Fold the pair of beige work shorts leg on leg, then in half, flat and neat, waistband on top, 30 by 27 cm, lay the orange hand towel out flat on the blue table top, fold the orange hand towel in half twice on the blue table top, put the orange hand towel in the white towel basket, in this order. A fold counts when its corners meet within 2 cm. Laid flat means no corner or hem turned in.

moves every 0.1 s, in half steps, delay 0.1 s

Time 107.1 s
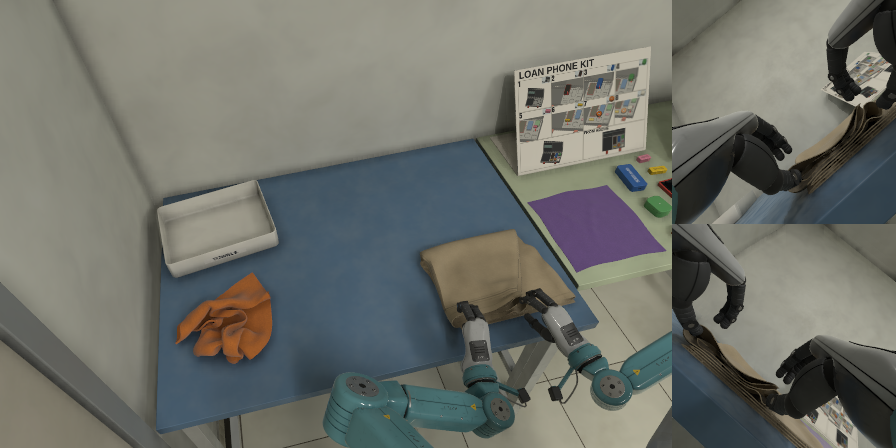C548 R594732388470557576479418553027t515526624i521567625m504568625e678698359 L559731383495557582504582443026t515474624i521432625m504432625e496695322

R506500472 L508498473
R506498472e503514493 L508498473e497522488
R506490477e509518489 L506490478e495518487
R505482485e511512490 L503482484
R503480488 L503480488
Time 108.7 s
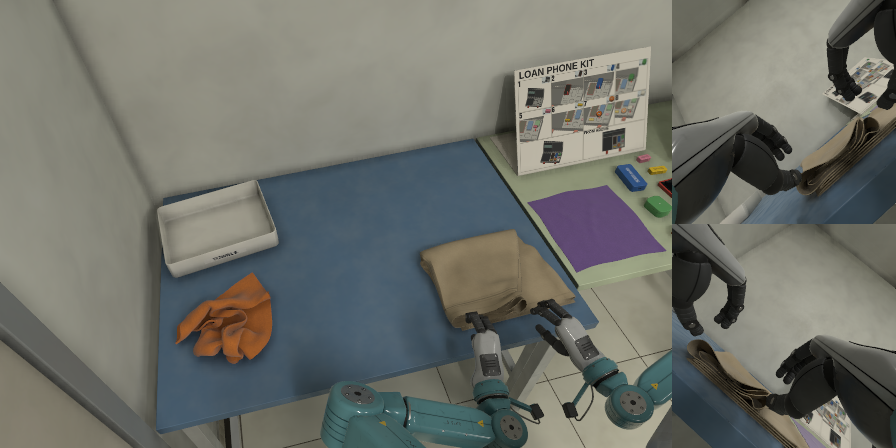C548 R596727379470557576479418553027t515526624i521567625m504568625e681699357 L561726374495557582504582443026t515474624i521432625m504433625e494697320

R495490515495500497500
R496490518495500497500
R495490520494500499500
R494490522494500499500
R494490523493500497500e498478508
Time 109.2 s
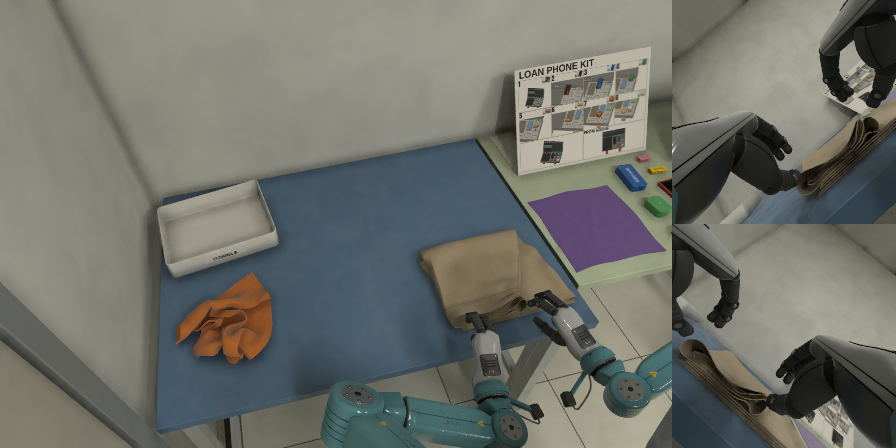C548 R595724384471562573478421557027t515526624i521567625m504568625e682696359 L561726374495557582504582443026t515474624i521432625m504433625e494697320

R493490525493500497500e498476510
R495492526493500497500
R495494526493500497500
R495494526493500497500
R494494528493500497500
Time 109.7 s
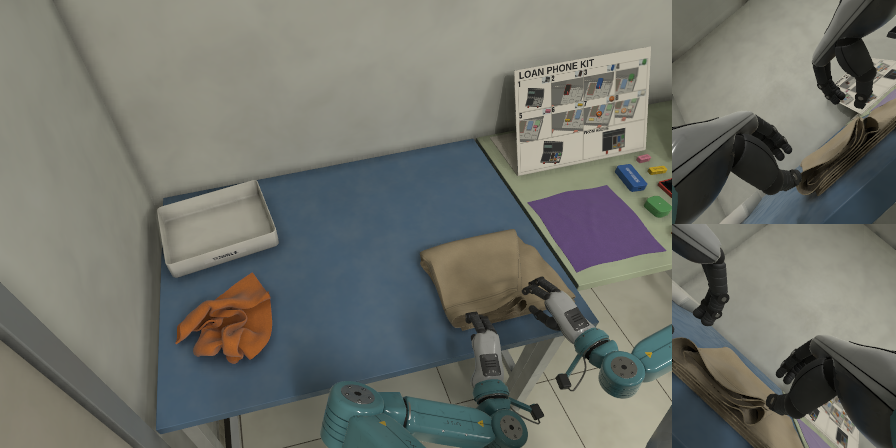C548 R593723390473567569475426562027t515526624i521567625m504568625e682691360 L561726374495557582504582443026t515474624i521432625m504433625e494697320

R493496530493500497500
R492498532
R493502534498500499500e496488505
R492504536e493488506
R492506536
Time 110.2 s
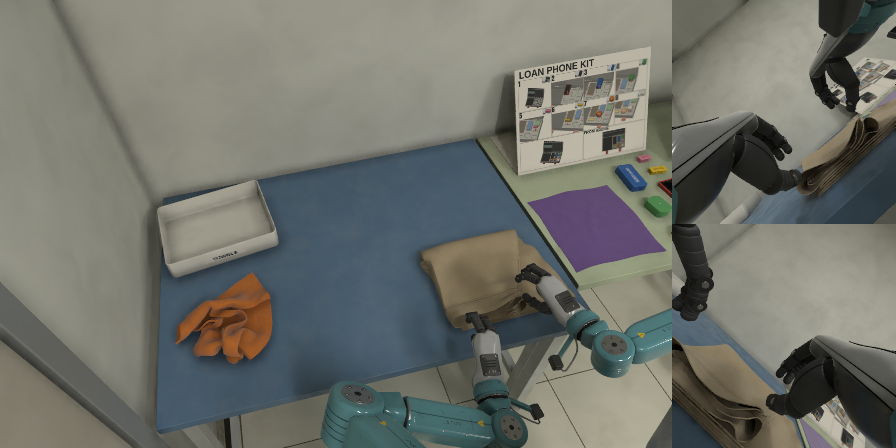C548 R592722398474570566474429566027t515526624i521567625m504568625e681689361 L561726374495557582504582443026t515474624i521432625m504433625e494697320

R493508530
R494510523
R496512514
R498516504
R502522496
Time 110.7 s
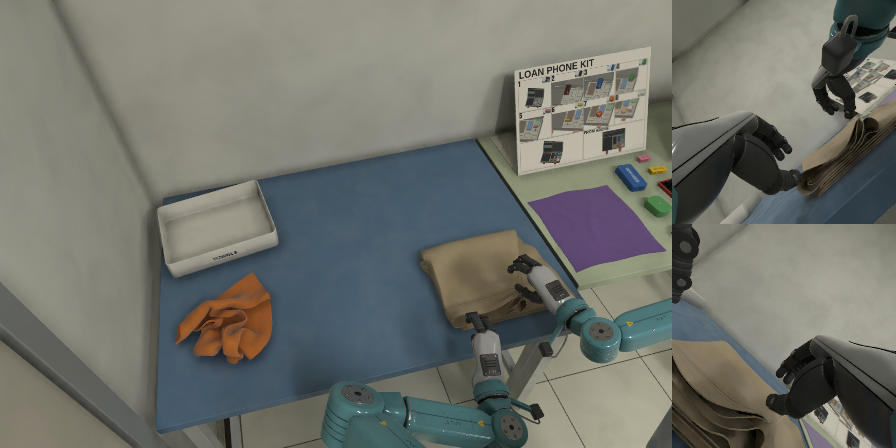C548 R590725405474571566474429566027t515526624i521567625m504568625e680689362 L561726374495557582504582443026t515474624i521432625m504433625e494697320

R503526493
R502526490e497510497
R502522490e496508498
R502520490
R502518490
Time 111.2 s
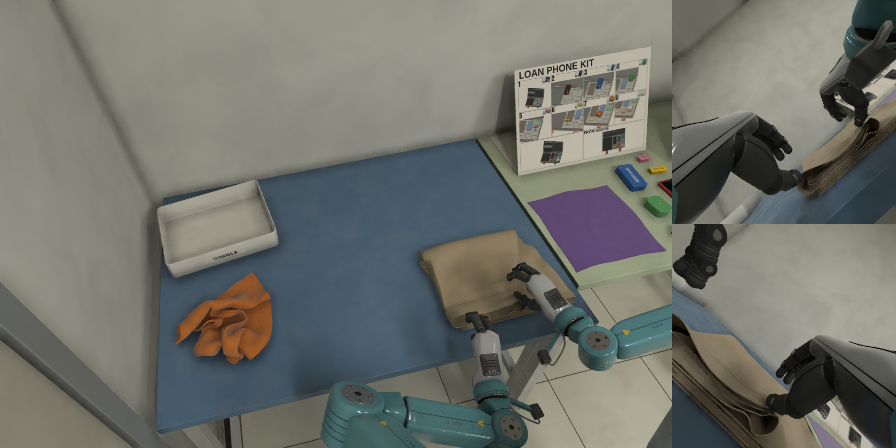C548 R591731403474571566474429566026t515526624i521567625m504568625e679692361 L561726374495557582504582443026t515474624i521432625m504433625e494697320

R502514490
R502512490
R501510494
hold
hold
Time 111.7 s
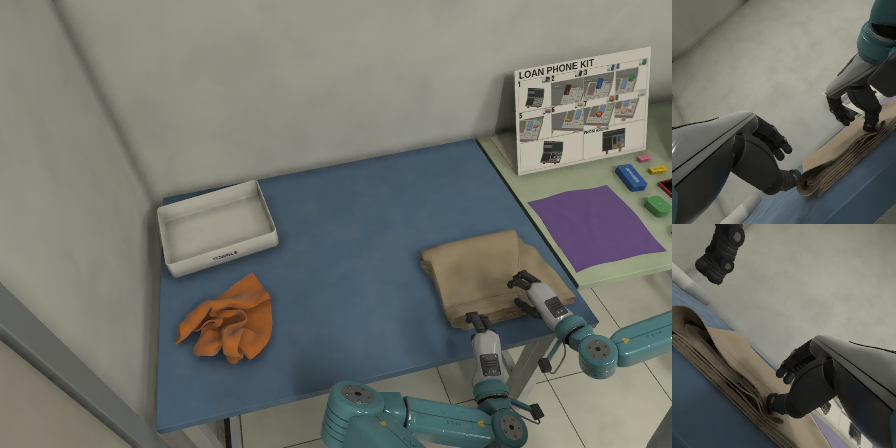C548 R591734401474570566474429565025t515527624i521567625m504568625e679694360 L561726374495557582504582443026t515474624i521432625m504433625e494697320

hold
R501502498
Rt500498501
R501504498
R501506498t500497501
R501506498
R501506498
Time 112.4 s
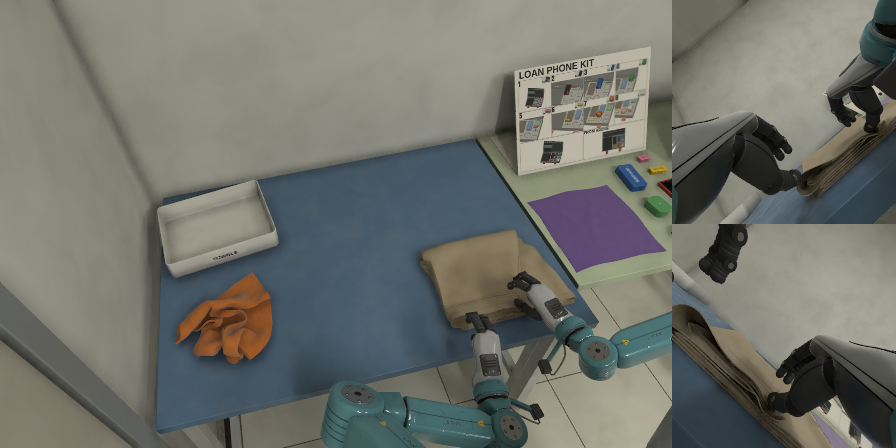C548 R591735400474570566474429565024t515529624i521567625m504568625e679695360 L561726374495557582504582443026t515474624i521432625m504433625e494697320

R499506497t500495501
R499506497t500494501
R501506498t500493501
Rt501492501
Rt501491501
Rt501490501
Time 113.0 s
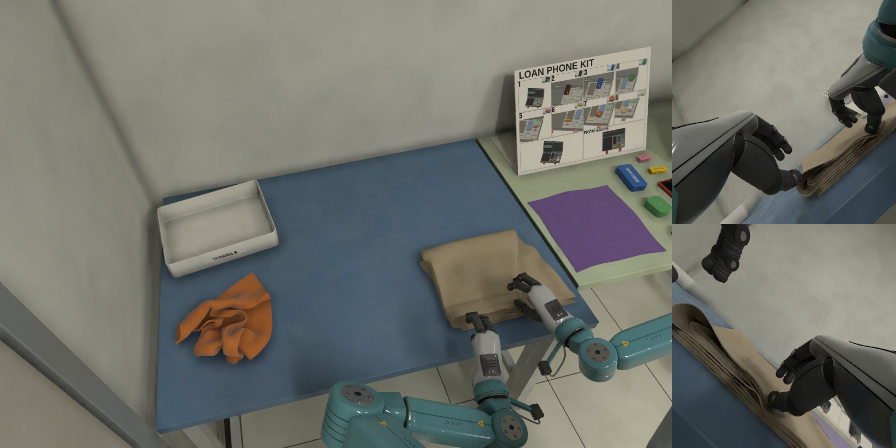C548 R591735400474570566474429565023t515529624i521567625m504568625e679695360 L561726374495557582504582443026t515474624i521432625m504433625e494697320

hold
R499500497t500489501
R499490497
R501478498
R502470496t500492501e504480506
R502464496e504476506
R501462494496500498500t500500501e506476505
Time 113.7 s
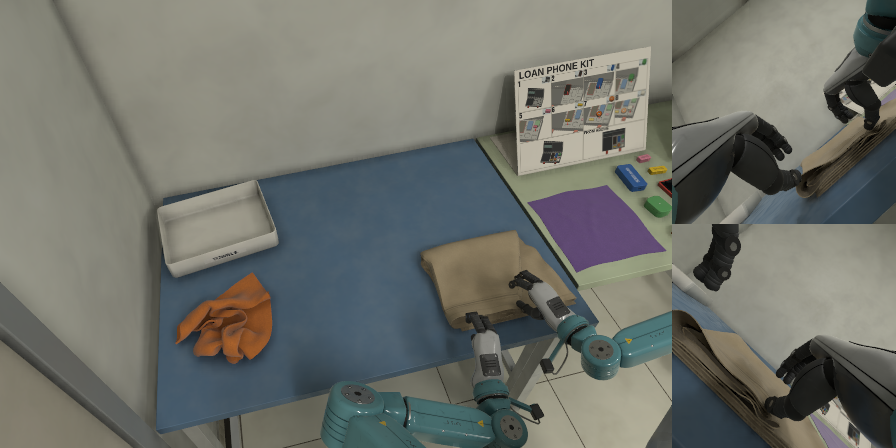C548 R591731399474571566474429566033t515520625i521567625m504568625e680692361 L561726374495557582504582443026t515474624i521432625m504433625e494697320

R502462490494500499500t500506500e506478505
R504464482494500499500t500507499
R505468476495500497500
R506470472493500497500
R506476472495500497500t500501500
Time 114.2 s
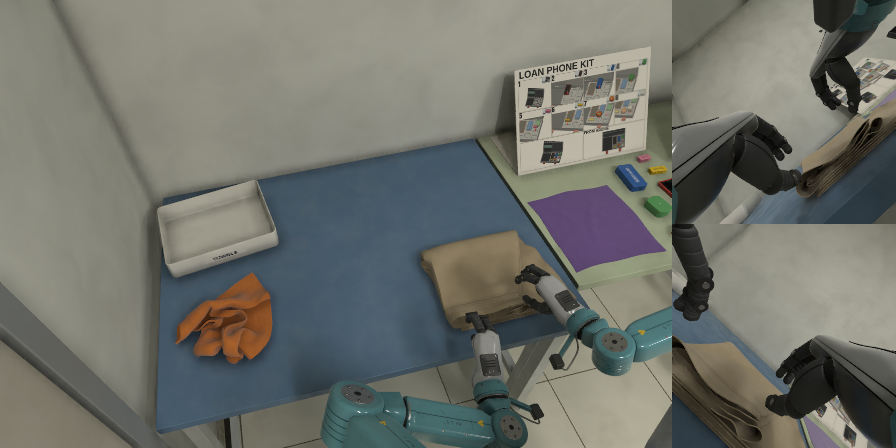C548 R592722395475574563473432569027t515525624i521567625m504568625e682688361 L561726374495557582504582443026t515474624i521432625m504433625e494697320

R505482476495500497500
R504488482
hold
hold
hold
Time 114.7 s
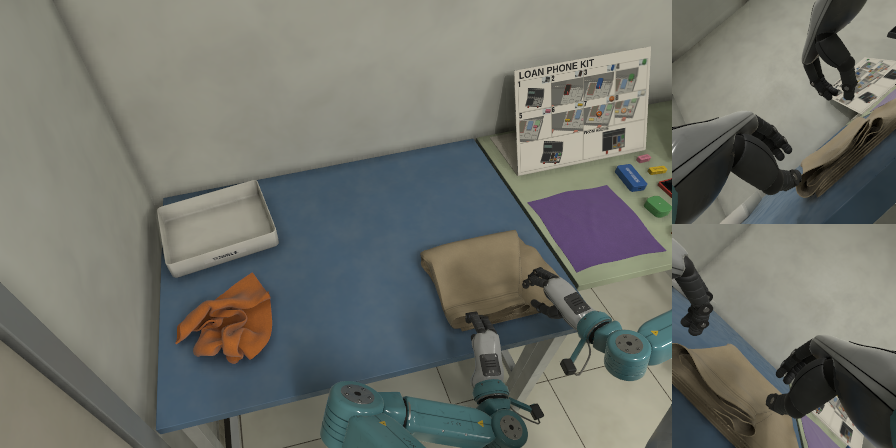C548 R594718390476577560472436571026t515526624i521567625m504568625e683686362 L561726374495557582504582443026t515474624i521432625m504433625e494697320

hold
R498500510498500499500t500502500i500498500m500498500 L499494513496500500500t500498500i500503500m500502500
R498500519t500505500i500496500m500496500e501486503 L496490529491502500500t500496500i500505500m500504500
R496500527496498498500i500496500 L492486541489502499500i500505500m500504500
R497500531495496497500t500504500i500495500m500496500 L493486545487504499500t500497500i500505500m500505500e489464506
R496502538495496497500t500504500i500495500m500496500 L492486551485504500500t500497500i500505500m500505500e490458508
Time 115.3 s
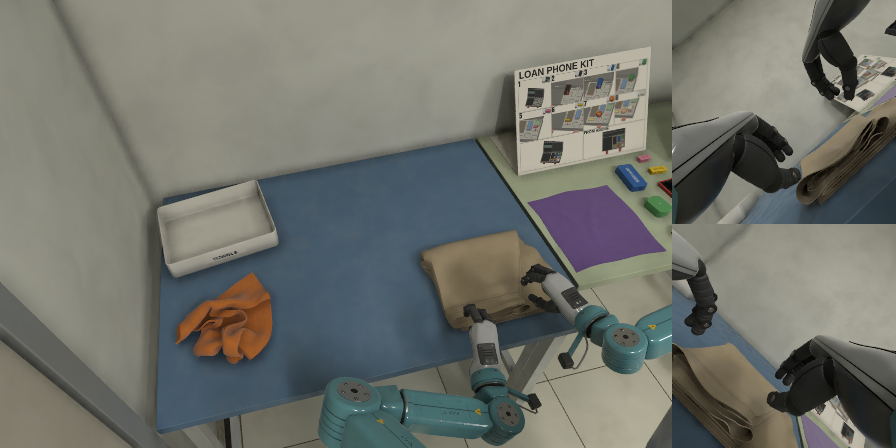C548 R593718394477578558471437572018t515530624i521564625m504564625e683683362 L560724380496562578503578438018t515470624i521437625m504436625e492691321

R496502542495496497500t500504500i500495500m500496500 L491486558482504501500t500497500i500505500m500505500
R494502546495496497500t500504500i500495500m500496500 L490486561480504500500t500497500i500505500m500505500
R495502548495496497500t500504500m500496500 L490488564480504500500t500497500
R495504553495496497500t499500500i500499500m499500500 L491490568478504499500t500497500e501460512
R494504557494496499500t500509497i500494498m500497499 L490492570478504499500t500496500e507458514
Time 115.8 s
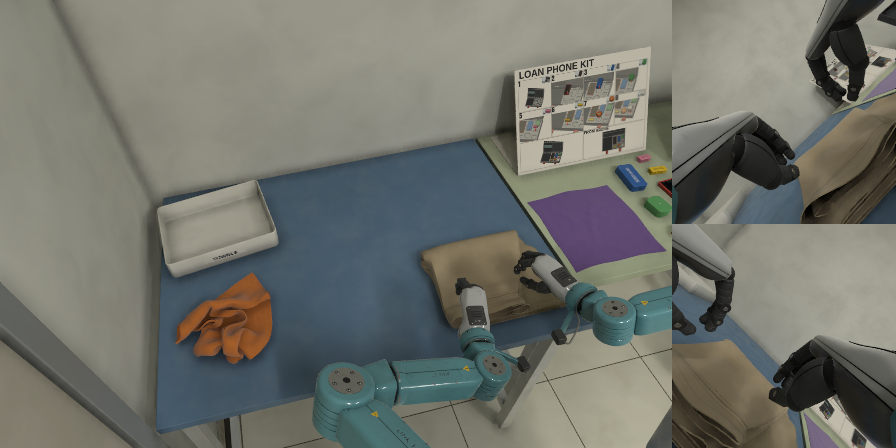C548 R592719404477581554467442574007t516536624i521557625m504559625e684681362 L558722394498573568501568427008t515466624i521444626m504443625e491684322

R493506558492494498500t500502500i500499500m500498500 L490492570478506499500t500498500i500502499m500501500e510460516
R492506560493494497500t501506498i500496498m500498499e488482508 L490496570478506499500t501492497i500506497m500504498e517466516
R491506562491496496500t501513495i499491496m500496498e481480509 L491498573481504498500t500499500i500501500m500501500e523470522
R491508562489498495500t500498501i500502501m500500501e473482510 L490498570483502499500t500494498i500503499m500501499
R493510563487500494500t500498501i500502501m500501501e468484512 L491504567485500500500t501489497i499506498m501502499
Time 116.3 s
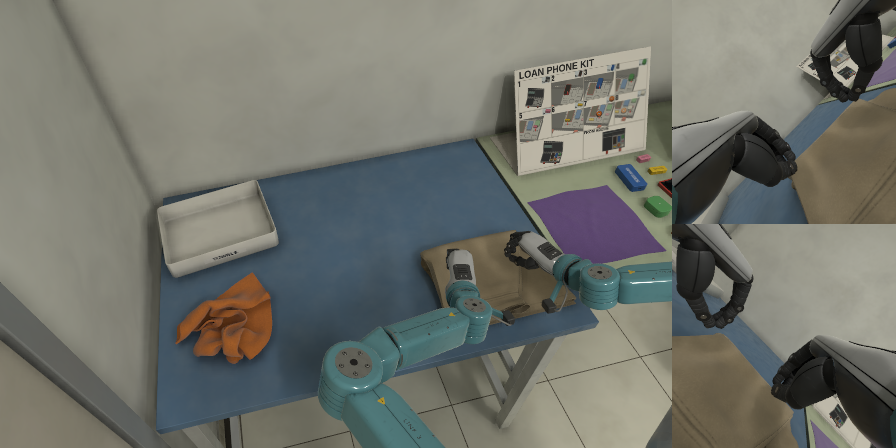C548 R590721421477586546462449577000t515543622i521552624m504555623e679676364 L555721414501586551498551414000t516461623i521447625m504446624e497673328

R491512562488500492500i500501500e462484511 L491510567487500500500t499502501i500497501m500498501
R491512562488500492500t500497501i500502500e457484511 L491514562487500500500
R491512558489500495500i500502501e456486510 L491514558487500500500
R493514554491500496500m500500501 L492516551488500501500t500502501
R493512549491500496500 L494514548490500502500
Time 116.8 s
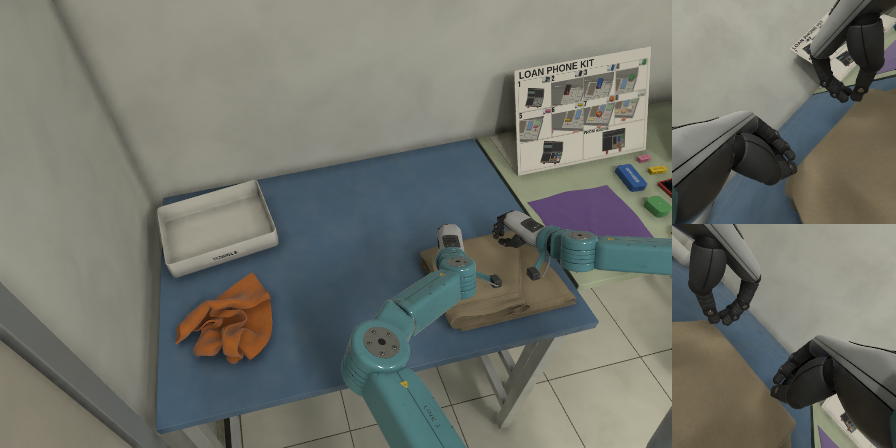C548 R588724436482591537459459582002t515539624i521556625m504556625e671673367 L553724429501591541498541409002t515461624i521445625m504444625e506670333

R495510544493500497500 L494514541491500500500
R495506535495500497500 L496512533494500499500
R497506521 L498506519
R498502508 L499502506
hold
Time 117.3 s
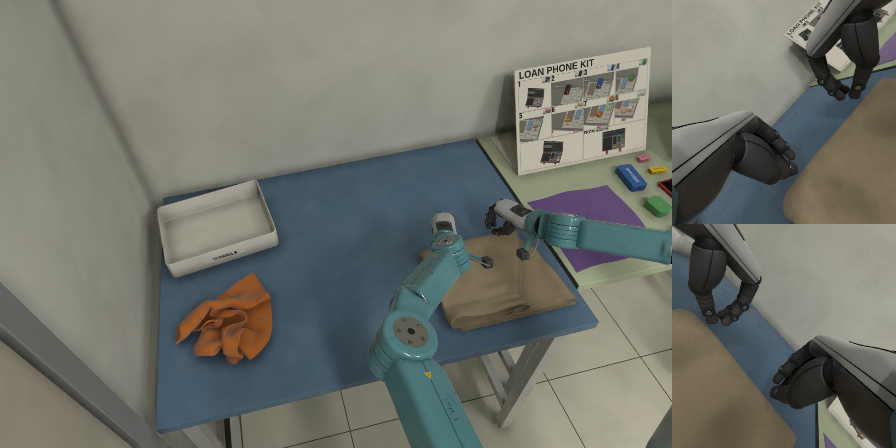C548 R587727446484594531458466584003t515538624i521556626m504556626e661672368 L552727438501594534498534406003t515462625i521444625m504444625e516671337

hold
R500506500 L500508500
R500512500 L500514500
R500518500 L500518500
R500520500 L500520500
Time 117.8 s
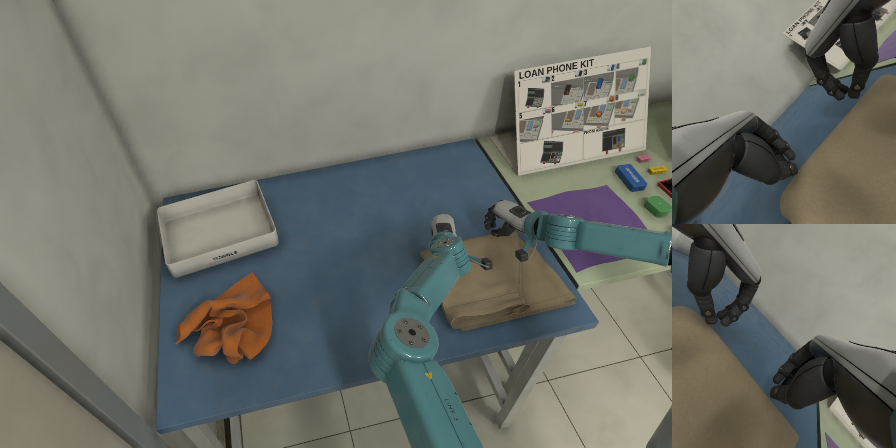C548 R587729446484594531458465584003t515538624i521556626m504556626e661673368 L552729438501594534498534406003t515462625i521444625m504444625e516673338

R500524500 L500524500
R500526500 L500524500
R500524500 L500524500
R500522500 L500522500
R500520500 L500520500
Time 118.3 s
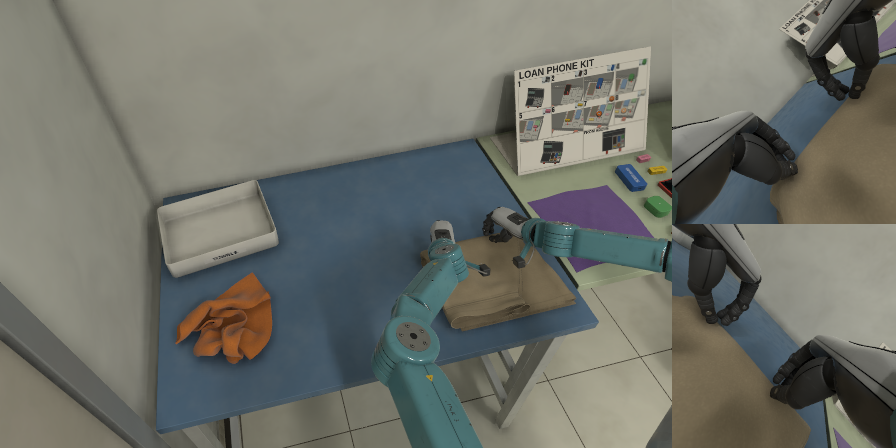C548 R587735446484594531458465584003t515538624i521556626m504556626e660677368 L552735438501594534498534406003t515462624i521444625m504444625e517677338

R500516500e494502499 L500516500
R500510500e496498500
Lt501501500
hold
hold
R502492501 L501492503
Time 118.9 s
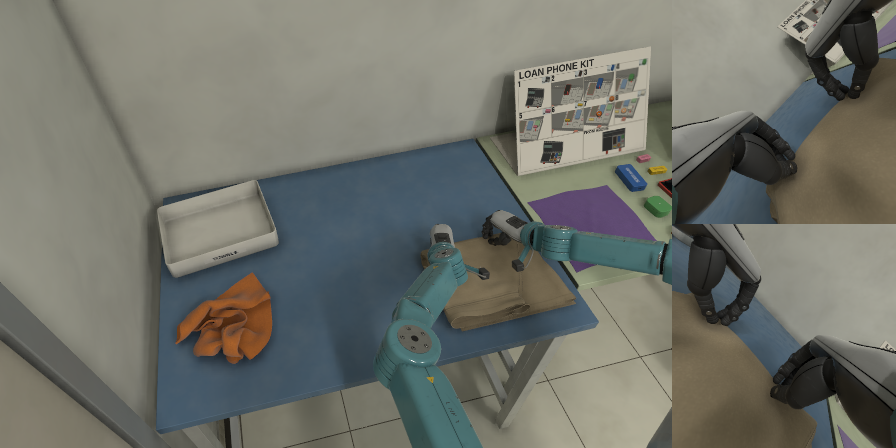C548 R587737446484594531458465584003t515538624i521556626m504556626e659678368 L552737438501594535498535406002t515461624i521444626m504444625e518678337

R502480501 L501480503t501502501e501480503
R504470502t500499501 L504472502t501502501
R505468503 L505468503t500501500
R511480505 L512480503
R518490508 L519490507t499499500
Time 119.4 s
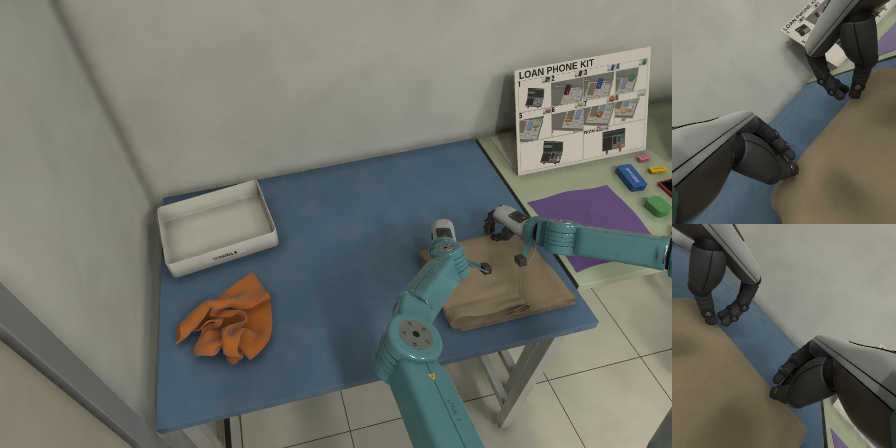C548 R587732446484594531458465584004t515537625i521556626m504556626e660674368 L553732438501594534498534406004t516463625i521444626m504444625e517675338

R533498511 L533496511
R542498513 L542498515
R549500514 L548500515
R544502514 L544500514
R533504511 L533502509
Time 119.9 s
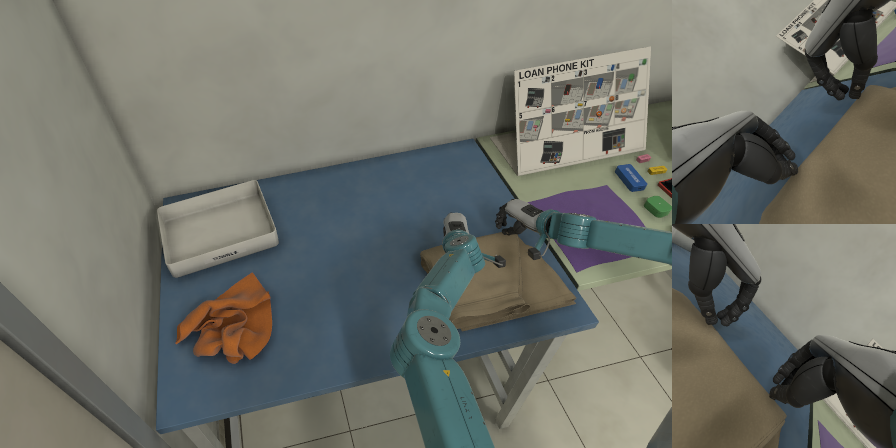C548 R597731449484594531458465584004t515537625i521556626m504556626e668673367 L563731442501594534498534406003t515462625i521444626m504444625e529676340

R521506507 L520508505
R510518502 L510518502
R506528501 L505528503e514530498
R503532499 L504532502e514536498
R502528501 L500528500e508528497
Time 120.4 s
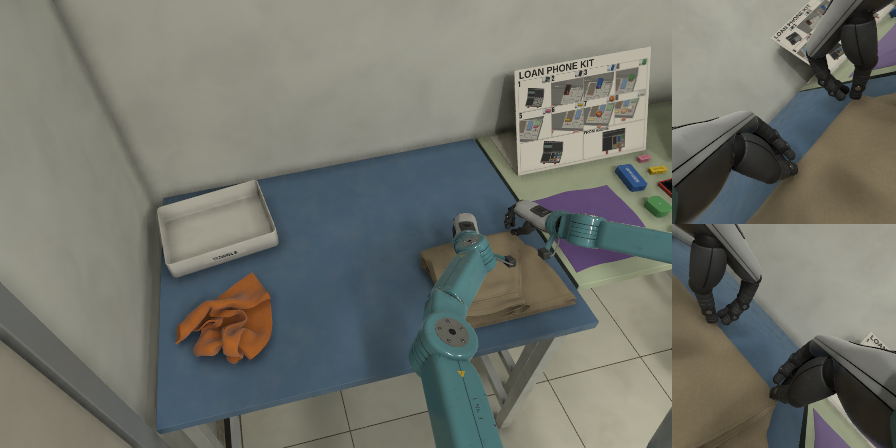C548 R602735450484594531458465584004t515537625i521556626m504556626e669676367 L567735443501594534498534406003t515462625i521444626m504444625e534682340

R500518500t500500499 L500516500
L500512500
R500506500498500499500 Lt500502500
Ri500499500 Lt500503500
hold
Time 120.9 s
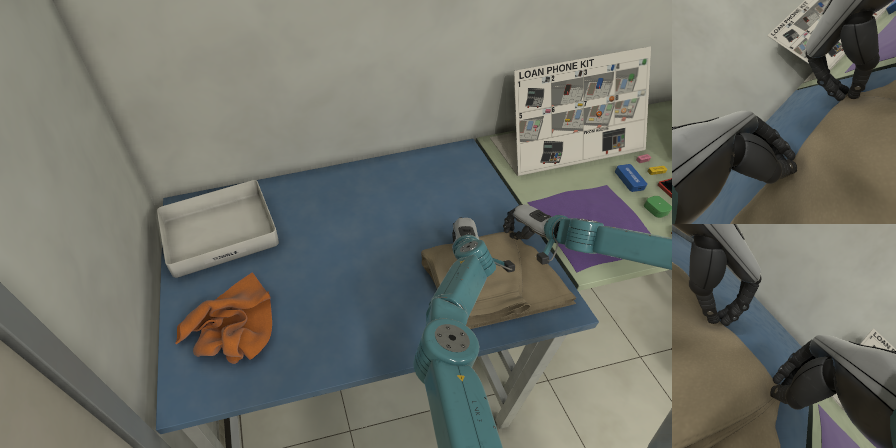C548 R602737450484594531458466584003t515539624i521557626m504556626e668677367 L567737442501594535498535406001t515460624i521444626m504444625e534683340

Rt500498501 Lt500504501
R499496502 L499498502
R500482500i500498499 L499482502t500504501e491496500
R501466498e506470501 L498466499t501504501e482490501
R500452496i501500500 L498454495e473480501
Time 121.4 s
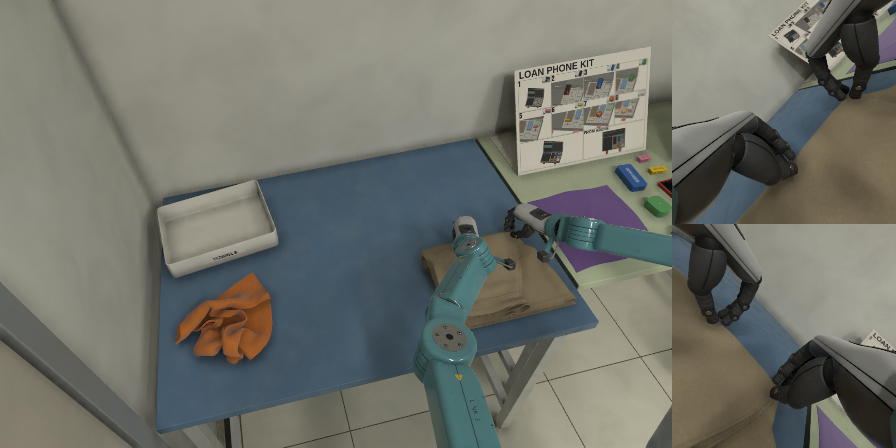C548 R602735450484594530458466584003t515537625i521555625m504556626e669676367 L567735443501594534498534406004t515463624i521444626m504444625e534683340

R499448493 L497448492500500500500t500499500
R499454488498500499500t500501500 L499452488497500501500
R498456486495500497500i499501500 L496454485494500499500
R495456478494500495500 L492456479491500500500
R494456471492500494500 L487458470489500499500
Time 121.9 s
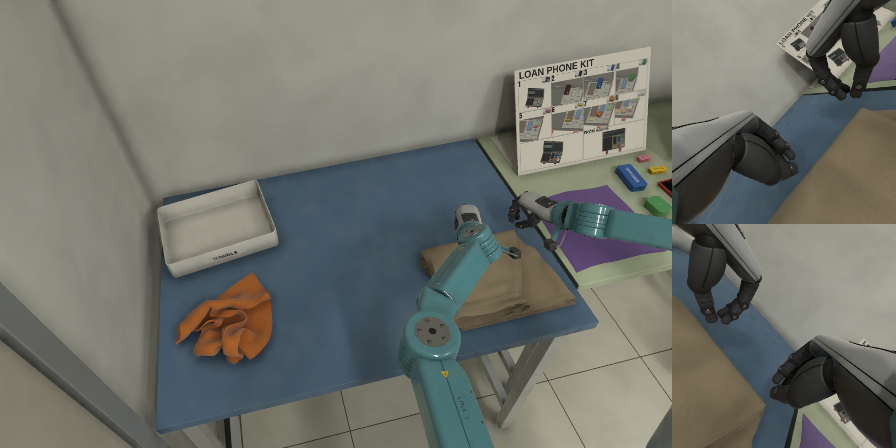C548 R601723447486595529458468585003t515538625i521556625m504556626e672667367 L566722440501595532498532405003t515463624i521444626m504444625e527676340

R492460465489500495500 L481462460489500499500
R491464458489500495500e504460495 L475466453488500501500
R487470452491500496500e508462493 L472468450488500501500
R488474450491500496500 L471474447489500499500
R488482450491500496500 L471482447491500500500
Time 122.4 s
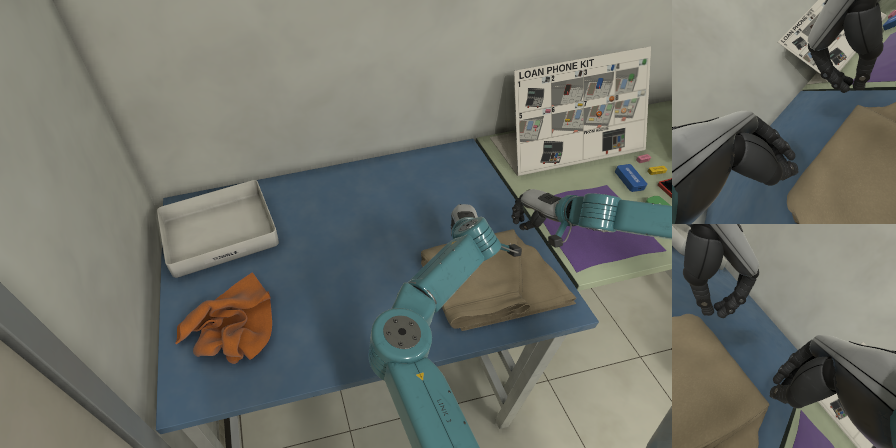C548 R599713435490597520456478587003t515538625i521556625m504556626e674656365 L560713426501597522498522403003t515463624i521444626m504444625e511668336

R488486455493500497500 L472488450491500500500
R489490457495500497500 L476490456492500498500e459482479
R492494470496500498500 L482494467494500499500
L491498485
R499500497498500499500
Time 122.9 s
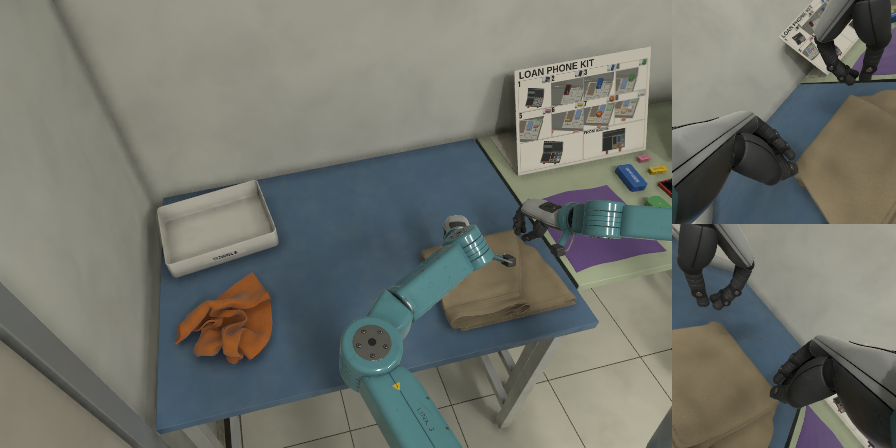C548 R596710426492598516456482588003t515538625i521556625m504556626e675653364 L554710417501598518498518402003t515463624i521444626m504444625e502665331

hold
R500500500
R502500501t500497500i500502500m500502500 L501500498t500503500i500497500m500497500
R505500498498492499500t500492500i500508500m500508500 L509500489498494499500t500508500i500491500m500492500
R510500498497486497500t500487500i500513500m500513500 L519500478498488499500t500513500i500486500m500487500
R514500498497480497500t500483500i500516500m500515500 L528500467496484498500t500516500i500483500m500484500
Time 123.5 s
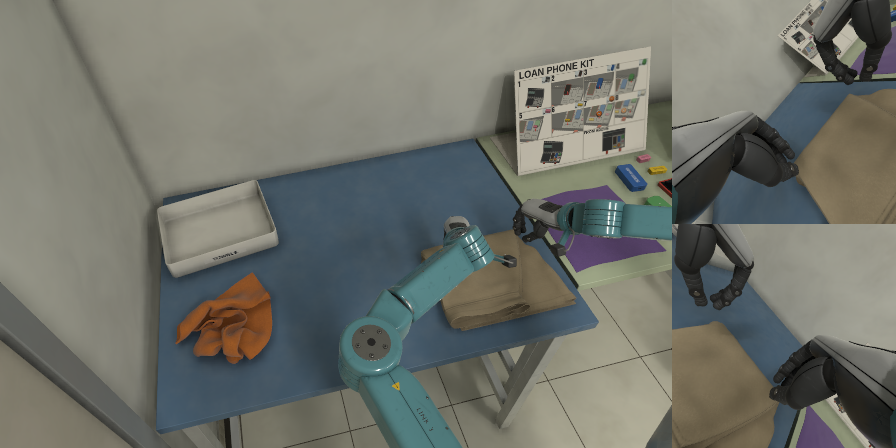C548 R597711426492599515453484587013t515533625i521561625m504561626e676653364 L556710415500599517501517401013t515467624i521439625m504439625e503664332

R518500495497476497500t500482500i500517500m500517500 L534500460494482499500t500517500i500484500m500483500
R522500495495472496500 L536500455494478499500i500489500
R522500495495468496500e520502494 L540500452494476499500
R522500495495466496500e518504495 L543500449492474498500
R525500494496466494500 L544500448492474498500
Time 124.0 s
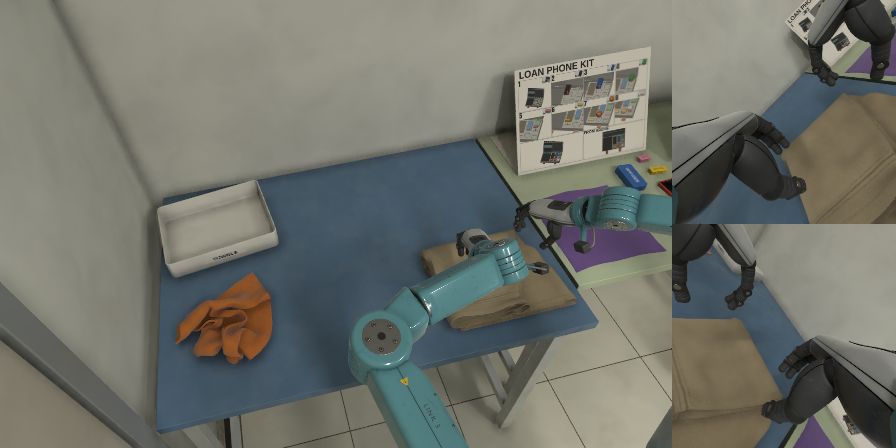C548 R602711424493599510433488573051t515514625i521580625m504580626e682654362 L565711404499599512519512403051t515486624i521420626m504420625e509663334

R525500494494466493500 L545500446492472498500e541490517
R525502494494466493500 L545500446492472498500e543490516
R523502493494466493500 L544500448492474498500e546492515
R522500495496466494500 L543500449492476498500
R520500494495468496500 L539500454492478498500
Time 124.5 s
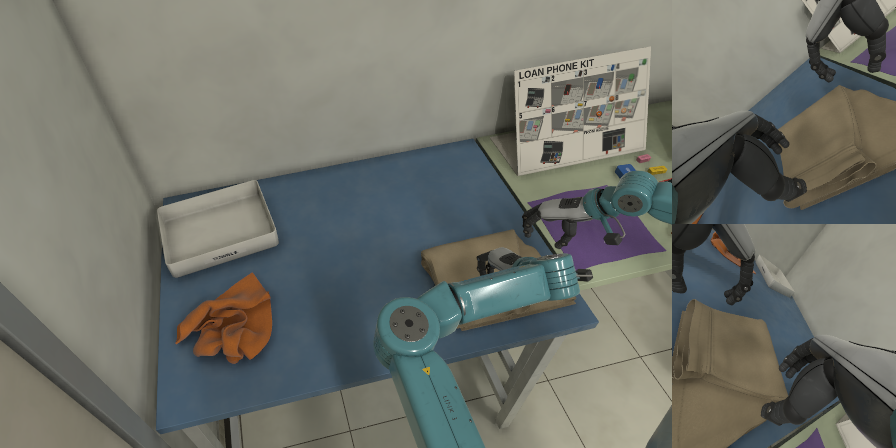C548 R608711422497600504413496550052t515513625i521580625m504581626e684659362 L576710389499600505543505410052t515486624i521420626m504419625e520661338

R520500496495472496500 L534500459493480497500
R515500496497478497500 L529500465495482497500e534488507
R511500496497482497500 L524500471496486500500e531474503
R508500497 L514500484497492501500e522478501
L505500494
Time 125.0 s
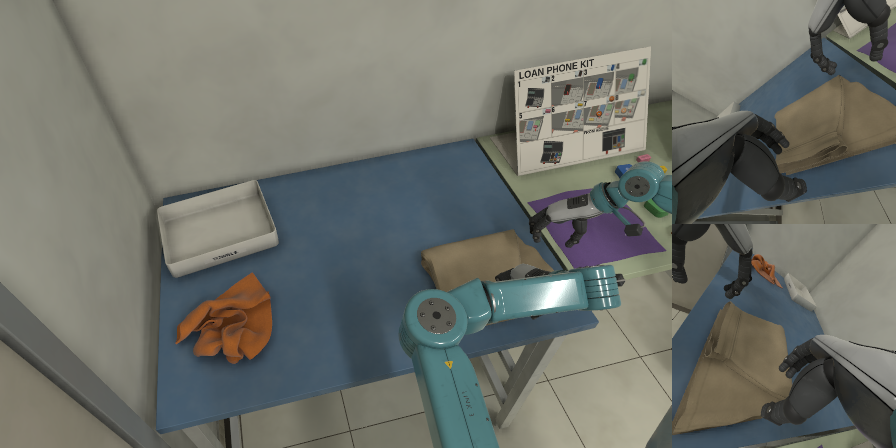C548 R613710421499600500405499530052t515513625i521580625m504581626e684662363 L584711380500600500557500418052t515486624i521420626m504419625e528658340

hold
hold
hold
B502500502
B506500510
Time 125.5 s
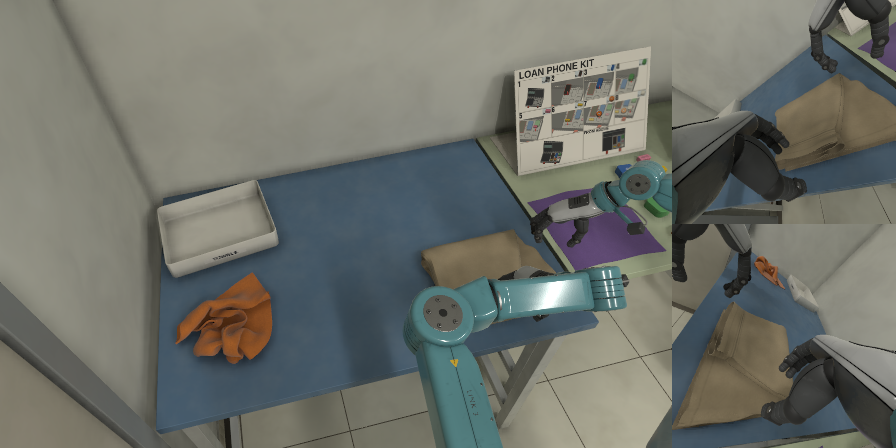C548 R612710421500600500405500530052t515513625i521580625m504581626e683662363 L584710379500600500557500418052t515486624i521420626m504419625e528658340

B512501520
B519502531
B525503541
B530504551
B534505558
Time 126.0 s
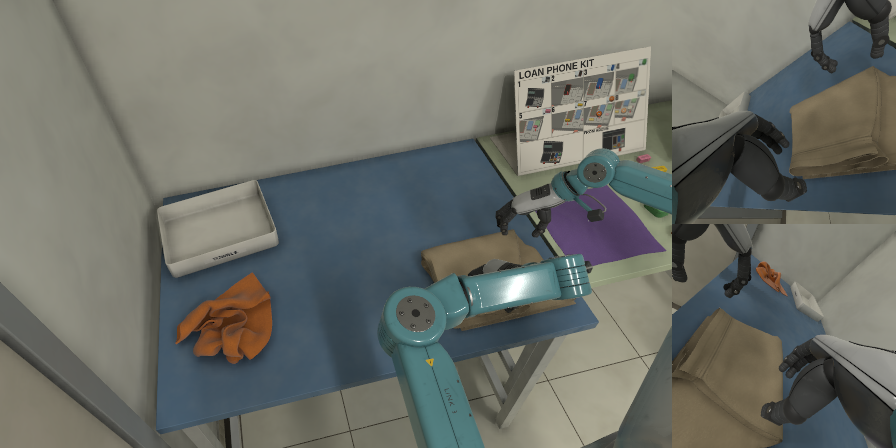C548 R587711431500600500402500517052t515513625i521580625m504581626e665662383 L564710386500600500567500426052t515486624i521420626m504419625e513658340

B538505565
B542506570
B545506575
B546507577
B546507579
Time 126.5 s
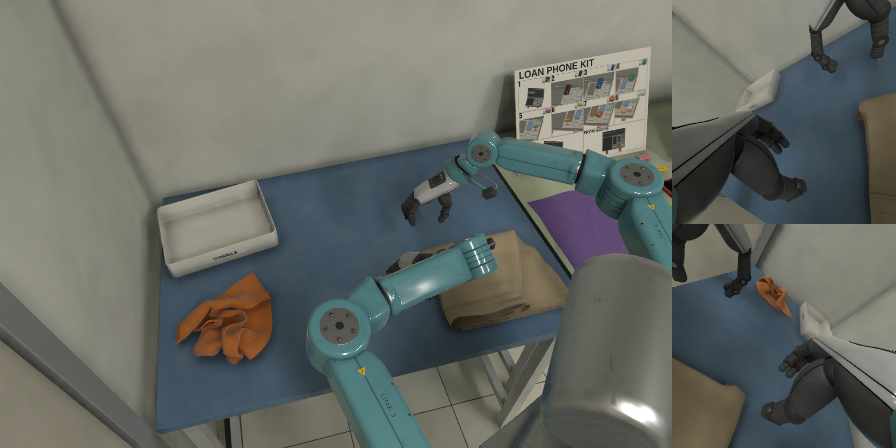C548 R530711441500600500400500490052t515513625i521580625m504581626e618662416 L520711392500600500585500447052t515486624i521420626m504419625e484658333

B546507578
B545507576
B543506573
B540506568
B536505562
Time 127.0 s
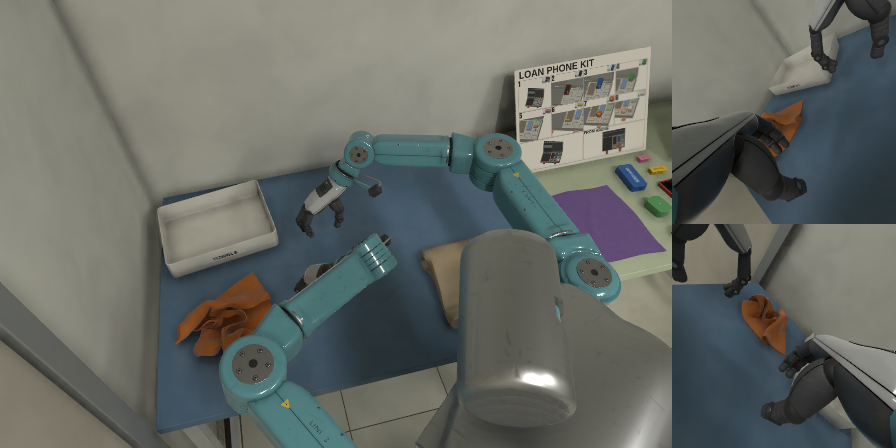C548 R470711435500600500407500462052t515513625i521580625m504581626e561662435 L474711385500600500596500473052t515486624i521420626m504419625e456658318

B532504555
B528503547
B522503537
B516502526
B509501516
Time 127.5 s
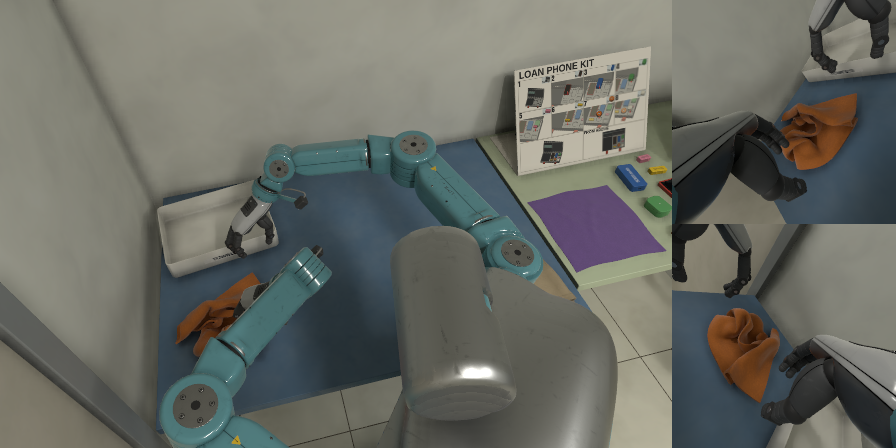C548 R438711424500600500414500448052t515513625i521580625m504581626e531661439 L450711376500600500599500488052t515486624i521420626m504419625e444658308

hold
hold
hold
R500500500500498500500
hold
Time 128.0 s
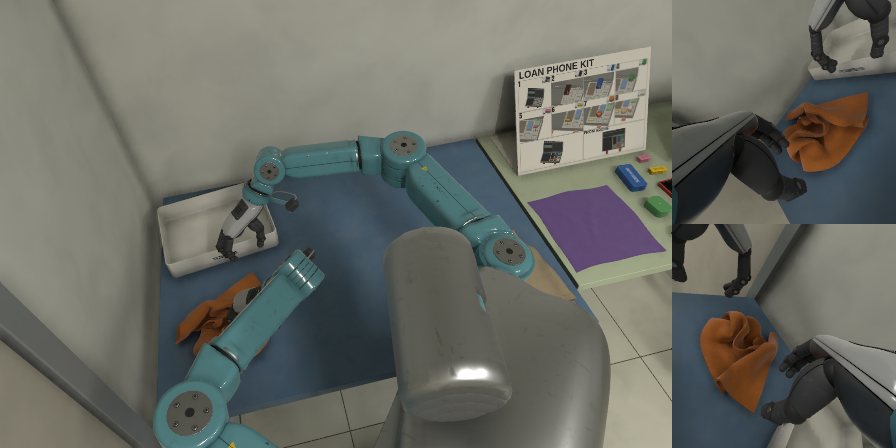C548 R435710423500600500415500447052t515513625i521580625m504581626e525662439 L448711374500600500599500490052t515486624i521420626m504419625e442658306

hold
Rt500501500i500499500m500499500 Lt500498500i500501500m500501500
R498508499 L500508500501502503500t500494500i500505500m500505500
R498516499 L499516497500504504500
R498524499499500502500 L500522496500506504500t500499500i500501500m500501500
R496528498 L499524497502506505500t500491499i500506499m500503499
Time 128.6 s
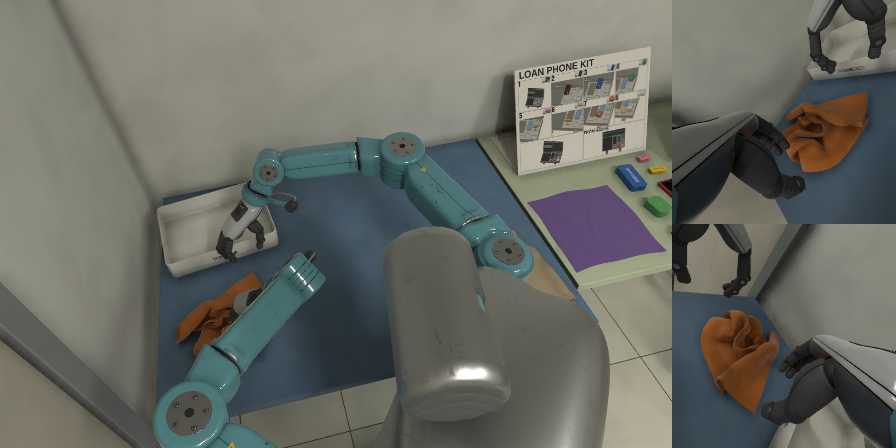C548 R435712422500600500416500446051t515514625i521580625m504580626e525662439 L448712374498600500599502489043t515482624i521424626m504423625e442659305

R496530500 L499528497501506507500t500499500i500502500m500502500
R496534500499498502500 L499532497501508507500t500493499i500506499m500503500
R496536500 L499534497502510510500t500503500i500499500m500501500
R496538498 L497536497502510510500
R496538498499500502500 L495538497502508510500
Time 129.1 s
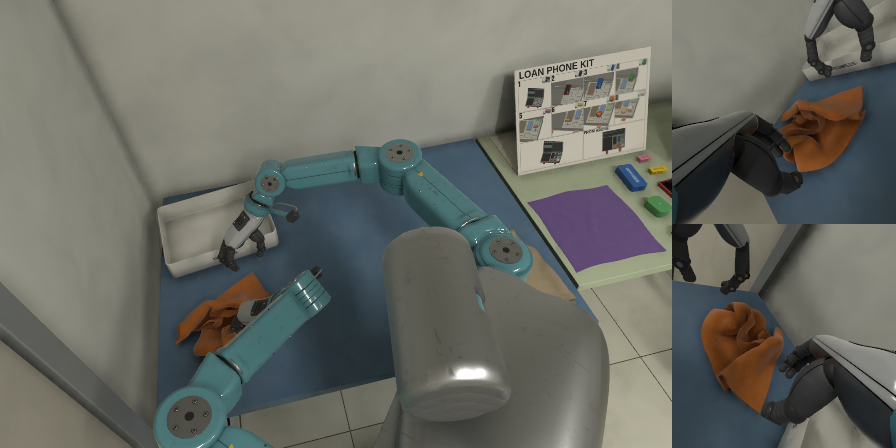C548 R434720422499600499416498446050t515514625i521580625m504580626e524667439 L447720373492600502598508482034t515477624i521428625m504426625e441662305

R498540499 L496538498503508508500
R500538500499498502500 L496538498500508509500e501512503
R500538500 L495538497500508509500e501510503
R500538500 L496536500502506505500
R500536500e497512497 L495534502
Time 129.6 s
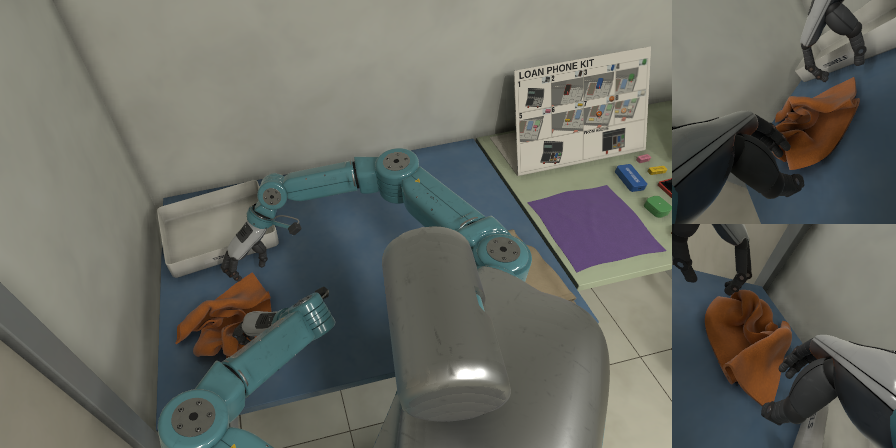C548 R433732422497600498417497445050t515514625i521580625m504580626e523674438 L446731373483598504595517474039t515480624i521426625m504426625e440667305

R498530499e497508497 L492530503
R500526500 L493528501
R500524500 L495526502
R500520500 L495518502
R500512500 L497510501
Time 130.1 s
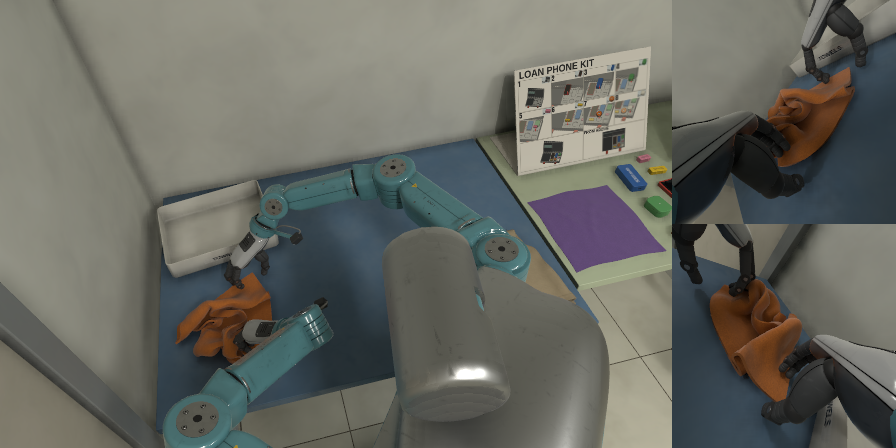C548 R433739422497600498417497445050t515514625i521580625m504580626e523677438 L444738373483598505595517474039t515480624i521426625m504426625e441672305

hold
hold
R498504499t500505500i500495500m500495500 L497504501t500496500i500504500m500504500
R496502498 L496504500
R496502498t500505500i500495500m500495500 L493504501t500496500i500504500m500504500
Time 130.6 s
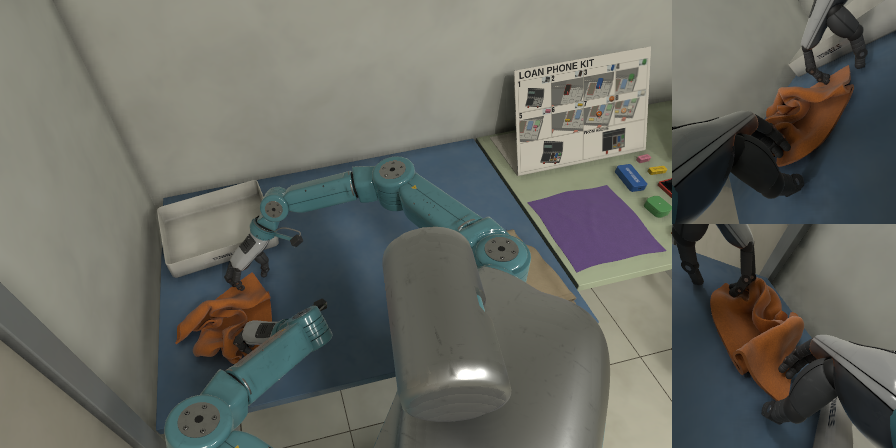C548 R433740422497600498417496445044t515517625i521576625m504576625e522677437 L444739373483598505595517474034t515478624i521429625m504429625e440672305

R497504497t500505500i500495500m500495500 L493504501t500496500i500504500m500504500
R495504496t500505500i500495500m500495500 L493504501i500504500m500504500
Rt500505500i501495500m500495500 L493504501t500497500i500504500m500504500
R496502498t500505500i501495500m500495500 L493504501t500497500i500504500m500504500
R496502498t500505500i500495500m500495500 L493506501t500497500i500504500m500503501
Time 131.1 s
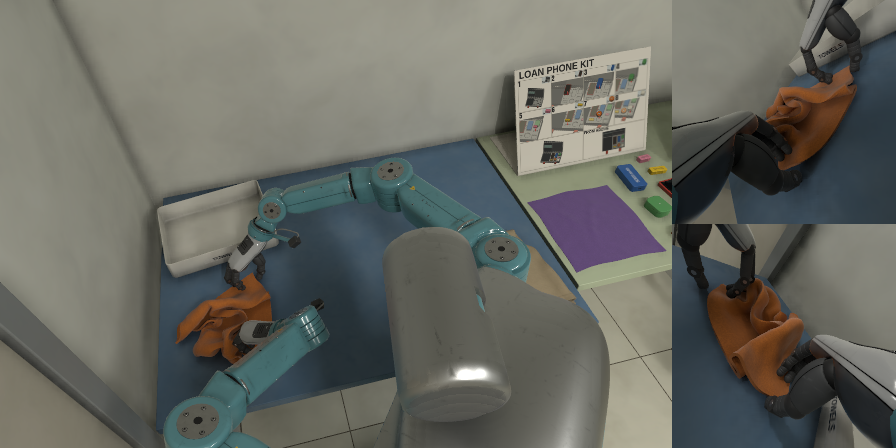C548 R432740421497600498417496445031t515523625i521570625m504570625e521677437 L442739374483598505595517474025t515474624i521434625m504435624e440672305

R495504496t500505500i500495500m500495500 L493506501t500497500i500504500m500503501
R495504497t500506500i500495500m500495500 L493506501t500497500i500504500m500504500
R495504497t500506499i500495500m500495500 L492506503t500496500i500504500m500504500
R496504498t500506499i500495500m500495500 L492506503t500496500i500504500m500504500
R496504498t500505500i500495500m500495500 L493506501t500496500i500504500m500503501
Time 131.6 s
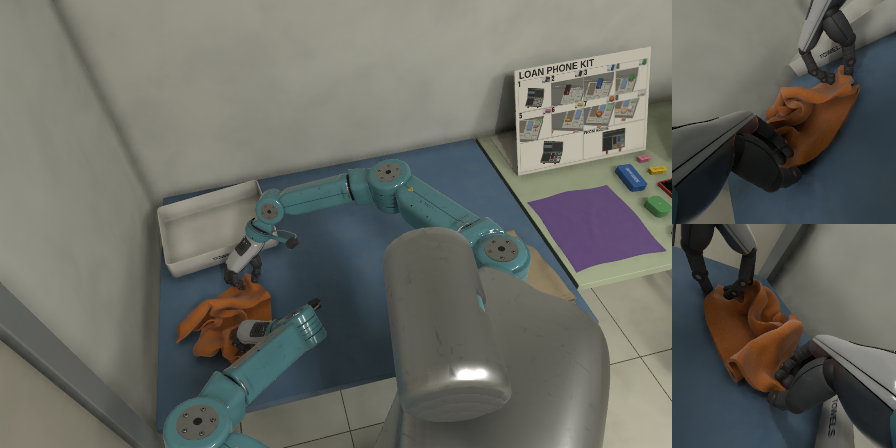C548 R430740420497600498417496445016t515532624i521563625m504562625e520678436 L441739374483598505595518474014t515470624i521440625m504441624e440672304

R496504498i500495500m500495500 L493506501t500496500i500504500m500503501
R495504496t500503500i500495500m500495500 Lt500495500i500505500m500504501
R495504496t500505500i500494500m500495500 Lt500495500i500505500m500504501
R495504497t500505500i500494500m500495500 Lt501494500i500506500m500504501
R496504498t500506499i500494499m500495500 Lt500495500i500507499m500505500
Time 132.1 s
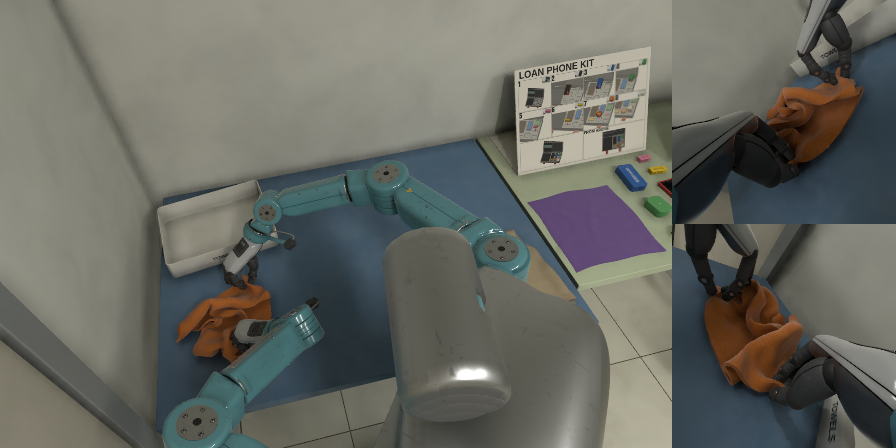C548 R429739419497600498417497445004t515535625i521554626m504555625e519678435 L439739375483598505595518474003t515465625i521446626m504447626e440672304

Rt500503499i500493499m500495500 Lt500494500i500507499m500501500
Rm500494500 Lt500493499i500507498
Rt501512497i499494498m500497498 Lt501490497i499508497m501504498
Rt502528490i498486494m501493496 Lt503475490i498517493m501510496
Rt505541481i497478488m501489493 Lt505463481i496525487m501514493
